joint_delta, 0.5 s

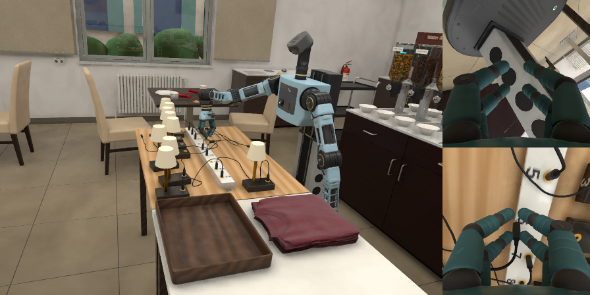R joints 63 25 -58 81 71 -98 35, 529 -100 892, -4 18 -98, 98 20 0, 3, tips 18 -10 131, 19 10 131, -19 12 132, -19 -12 132. L joints -6 33 -97 33 7 51 -146, -26 224 473, -10 -77 -63, 66 -53 53, 17, tips 19 17 131, 19 -17 131, -19 -16 131, -19 17 131. Torso joints 667. Base. Camera 966 1540 1465, -29 -89 -36, -96 28 7

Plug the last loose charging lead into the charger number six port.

R577442422445445459301501t500500500i500500500m500479490r500521490 L500501500501500499500501t500500499i500499499m500500500r500500500 B500500500
